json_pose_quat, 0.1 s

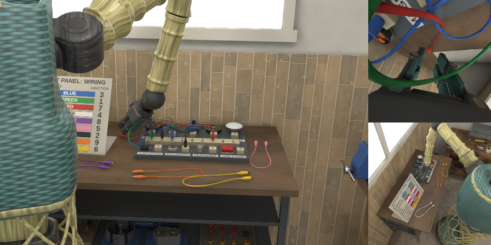R 640 -376 64, 60 39 -70, -55 84 0, 32. Base. Camera -1227 -275 775, 92 -16 -35, -17 -99 2
{"arm": {"position": [0.640, -0.376, 0.064], "rotation": [0.374, -0.263, 0.882, 0.111], "gripper": 0.032}, "base": [0.000, 0.000, 0.000]}

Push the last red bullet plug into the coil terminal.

{"arm": {"position": [0.643, -0.373, 0.062], "rotation": [0.376, -0.261, 0.882, 0.111]}}
